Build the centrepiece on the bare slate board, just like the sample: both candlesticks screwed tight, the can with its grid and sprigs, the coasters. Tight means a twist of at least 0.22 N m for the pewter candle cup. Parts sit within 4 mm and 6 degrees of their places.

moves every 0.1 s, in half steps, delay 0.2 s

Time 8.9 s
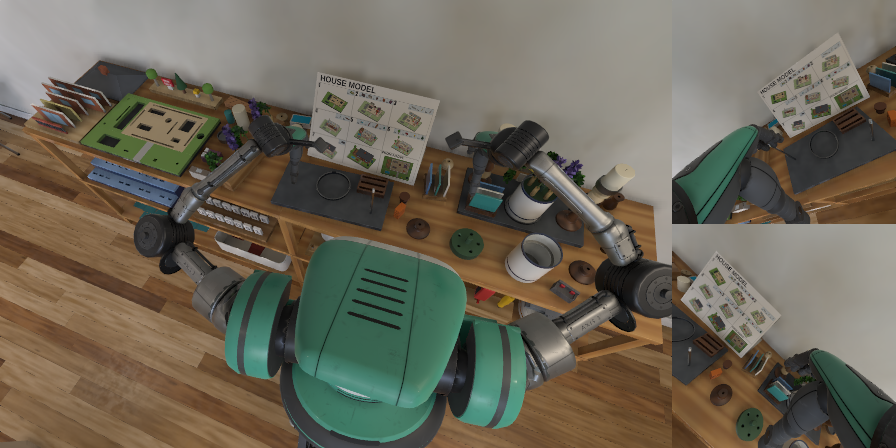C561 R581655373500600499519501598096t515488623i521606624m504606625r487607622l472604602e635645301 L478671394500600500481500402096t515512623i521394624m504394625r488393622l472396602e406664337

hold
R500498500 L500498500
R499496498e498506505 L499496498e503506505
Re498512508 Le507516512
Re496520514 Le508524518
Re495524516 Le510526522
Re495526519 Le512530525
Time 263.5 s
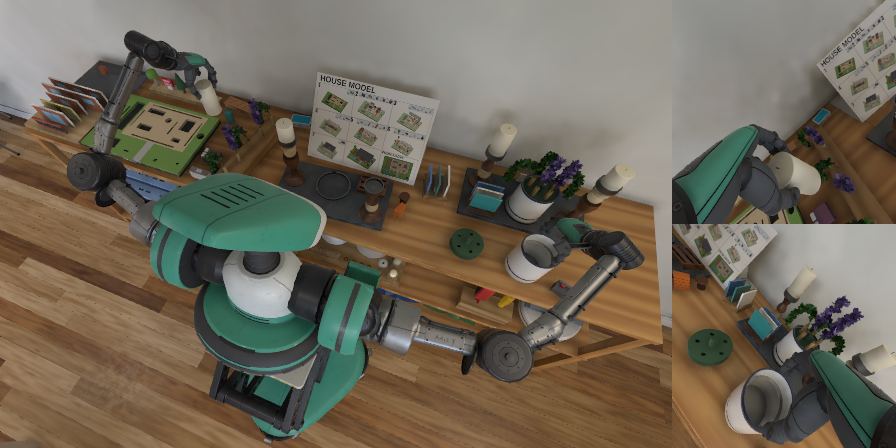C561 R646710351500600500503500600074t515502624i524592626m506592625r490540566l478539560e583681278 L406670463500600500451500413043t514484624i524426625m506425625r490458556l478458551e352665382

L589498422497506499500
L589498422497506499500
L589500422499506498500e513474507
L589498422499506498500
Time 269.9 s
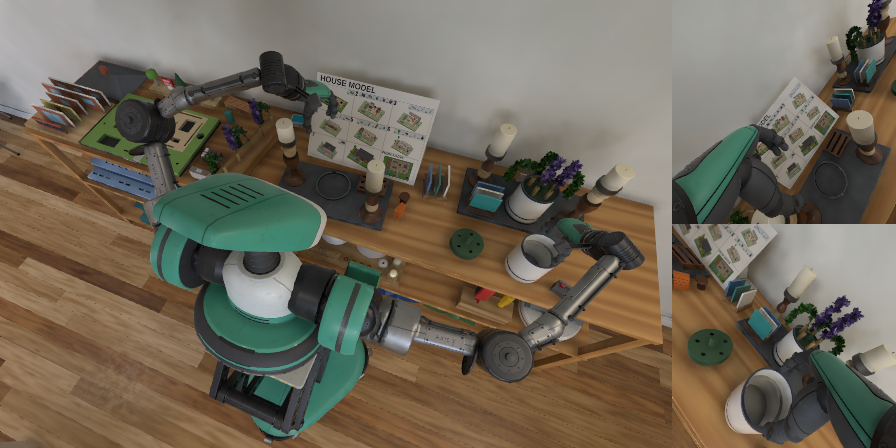C561 R646710351500600500503500600074t515502624i524592626m506592625r490540566l478539560e583680278 L489660420499600500431499428064t514493625i524414626m507414625r490460566l479461560e391639397

L411460541501502502500
L422464537
L441474526
L463484516500502500500
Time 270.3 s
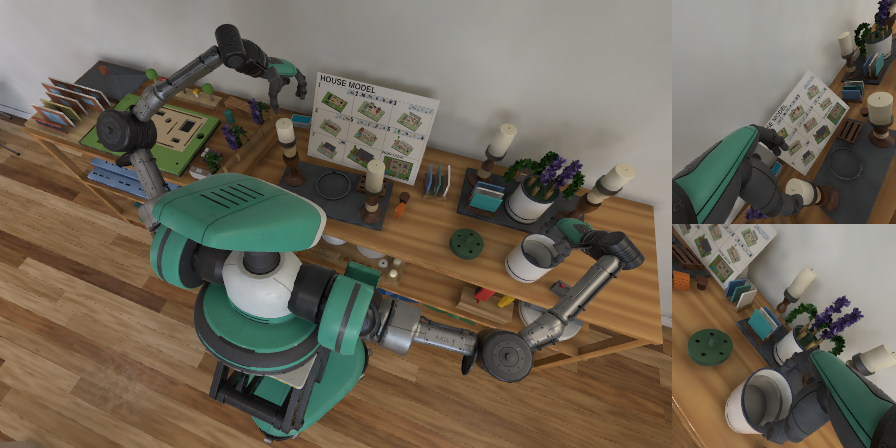C561 R646710351500600500503500600074t515502624i524592626m506592625r490540566l478539560e583681278 L469651429499600500430500429064t514493625i524414626m507414625r490460566l479461560e379643395

L483492507
hold
hold
hold
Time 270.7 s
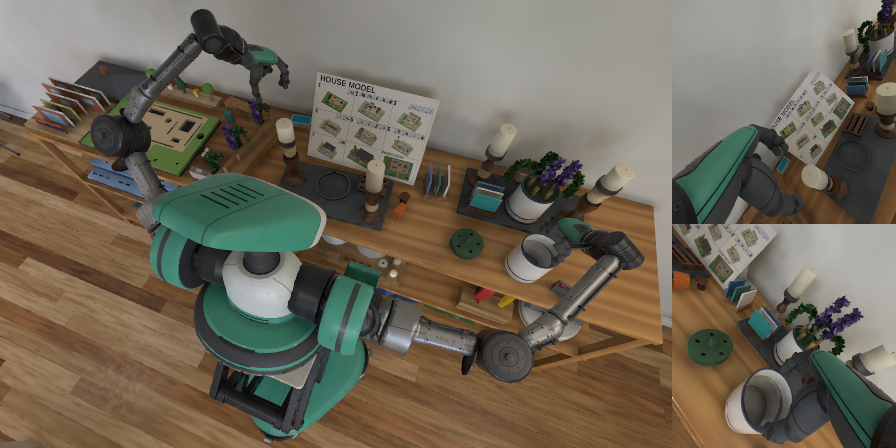C561 R646710351500600500503500600074t515502624i524592626m506592625r490540566l478539560e583681278 L460647434499600500429500430064t514493625i524414626m507414625r490460566l479461560e376645394

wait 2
Rt500499500i500502499
Rt500490499i500512496m500507499r500499505l501500501
Rt500476494i499526490m499520494r499509529l501500515
Rt501468487i497529487m498530488r495545548l497521540
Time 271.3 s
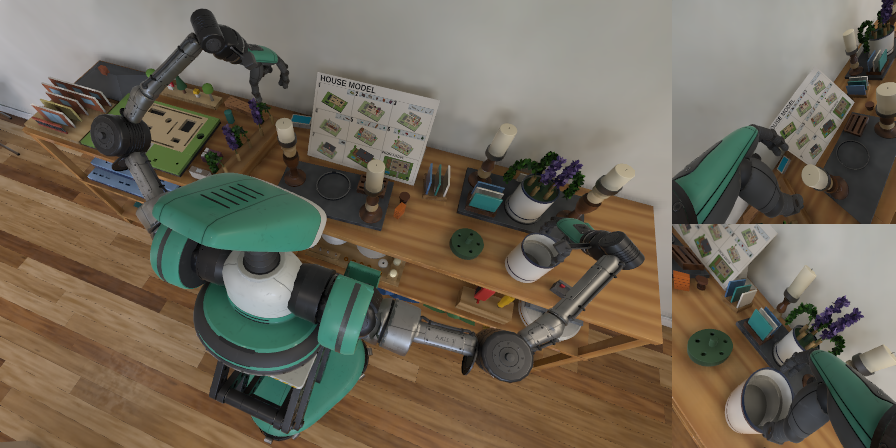C561 R646710351500600500503500600075t515502624i524592625m506592625r490540566l478539560e583681278 L461647434499600500429499430064t514493625i524414626m507414625r490460566l479461560e376645394

Rt501472483i497525486m498529486r495576537l492563538
Rt499484487i498515490r499576511l489583508
Rt499494493m500510494l494564485
Rm500504497l498529481
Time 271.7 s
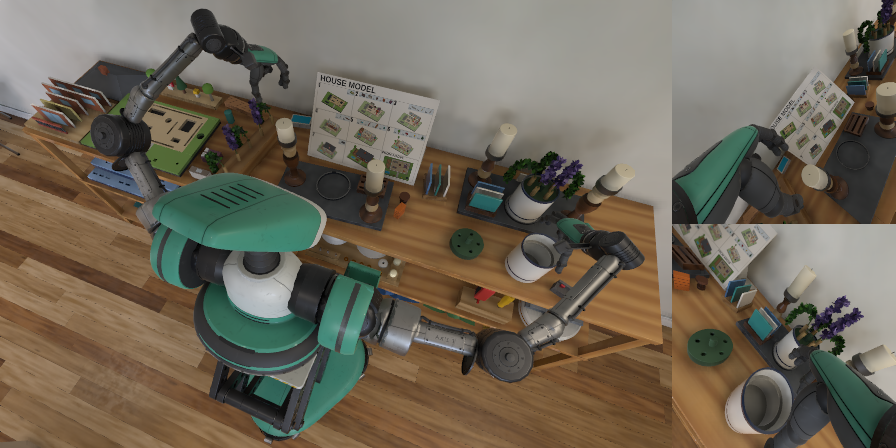C561 R646710351500600500503500600096t516470614i521622613m504621615r487579615l475559601e583681278 L461647434499600500429499430064t514493625i524414626m507414625r490460566l479461560e376645394

Rt500499499r501510494l500508492
R501506502t500504505i500494505m500494505r500499503l502497503
R501516506m500495505r500498503
R503534510t500504504m500495504r500495504
